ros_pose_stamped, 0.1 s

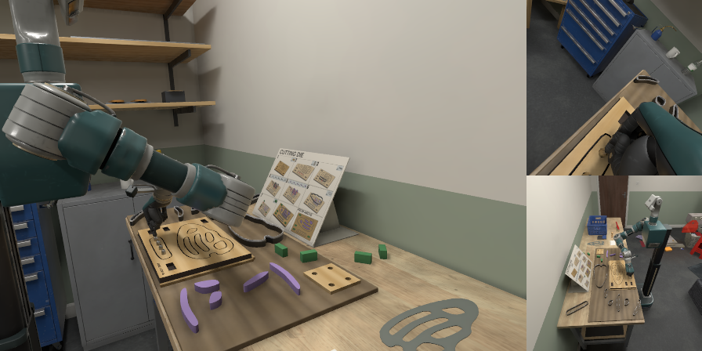R 259 251 57, 1 0 -100, -25 97 0, 0, tips 21 44 80, 18 45 123, 6 43 74, -10 40 66, -22 39 60. Base. Camera 108 -782 416, 46 87 -19, 88 -48 -5
pose: {position: {x: 0.2591, y: 0.2507, z: 0.0567}, orientation: {x: -0.126, y: 0.992, z: -0.001, w: 0.005}}
gripper: {position: 0.0000}
thumb: {thumb_x: 0.0213, thumb_y: 0.0442, thumb_z: 0.0805}
index: {index_x: 0.0177, index_y: 0.0449, index_z: 0.1231}
middle: {middle_x: 0.0060, middle_y: 0.0434, middle_z: 0.0744}
ring: {ring_x: -0.0100, ring_y: 0.0403, ring_z: 0.0660}
little: {little_x: -0.0223, little_y: 0.0387, little_z: 0.0602}
base: {forward: 0.0000, left: 0.0000, turn_left: 0.000}

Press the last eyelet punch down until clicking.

pose: {position: {x: 0.2593, y: 0.2497, z: 0.0574}, orientation: {x: -0.125, y: 0.992, z: -0.004, w: 0.005}}
thumb: {thumb_x: 0.0209, thumb_y: 0.0440, thumb_z: 0.0807}
index: {index_x: 0.0168, index_y: 0.0507, index_z: 0.1254}
middle: {middle_x: 0.0060, middle_y: 0.0432, middle_z: 0.0745}
ring: {ring_x: -0.0099, ring_y: 0.0397, ring_z: 0.0660}
little: {little_x: -0.0224, little_y: 0.0387, little_z: 0.0609}
